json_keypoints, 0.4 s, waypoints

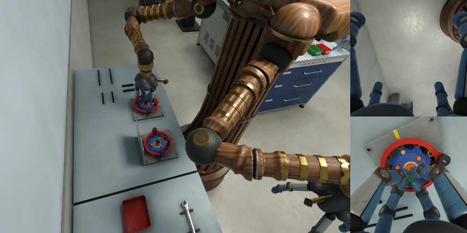R 434 -167 936, 0 0 -100, 98 19 0, 11, tips 0 -11 179, 17 0 178, 0 20 179, -13 0 179. L 211 687 1111, 0 0 -100, 50 -87 0, 195, tips 0 110 179, 110 0 179, 0 -110 179, -110 0 179. Base. Camera 744 600 1763, -37 -53 -77, -87 48 9
{"right": {"points": [434.4, -166.6, 1056.5, 418.8, -170.2, 936.5, 449.5, -164.1, 936.4], "thumb": [0.0, -11.0, 178.9], "index": [16.6, 0.2, 178.3], "middle": [-0.4, 19.8, 179.3], "ring": [-13.4, 0.2, 178.9]}, "left": {"points": [211.3, 686.8, 1230.5, 265.0, 593.5, 1110.5, 158.0, 780.4, 1110.6], "thumb": [0.0, 109.7, 178.8], "index": [109.8, 0.0, 178.8], "middle": [0.0, -109.8, 178.8], "ring": [-109.8, 0.0, 178.8]}, "base": [0.0, 0.0, 0.000]}

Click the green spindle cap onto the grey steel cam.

{"right": {"points": [434.8, -166.8, 1049.6, 424.9, -169.3, 929.6, 444.5, -165.4, 929.6], "thumb": [0.0, 4.3, 169.7], "index": [-4.4, 2.9, 165.4], "middle": [0.5, -5.2, 164.3], "ring": [8.6, 1.1, 164.9]}, "left": {"points": [211.1, 686.9, 1230.5, 264.8, 593.6, 1110.4, 157.8, 780.5, 1110.6]}}
